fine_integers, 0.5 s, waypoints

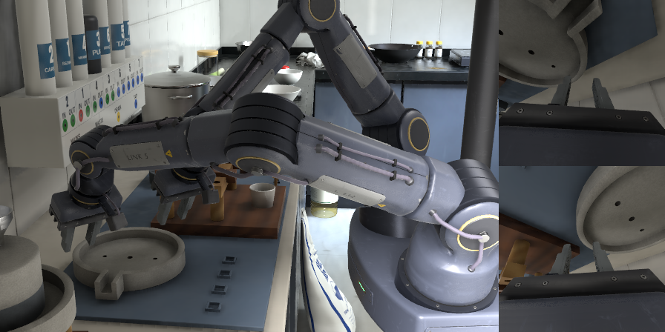R 526 -115 91, 29 -40 -87, 81 59 0, 36. L 687 0 90, 29 -40 -87, 81 59 0, 36. Base. Camera 423 1070 565, -4 -95 -30, -100 4 0
52633,-11460,9052,12032,23683,-3223,3607,68665,26,9004,12049,23691,-3250,3593,0,0,0

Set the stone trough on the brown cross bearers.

52505,-11502,4539,12138,23644,-3260,3607,68717,104,4609,12155,23649,-3282,3593,7,10,1
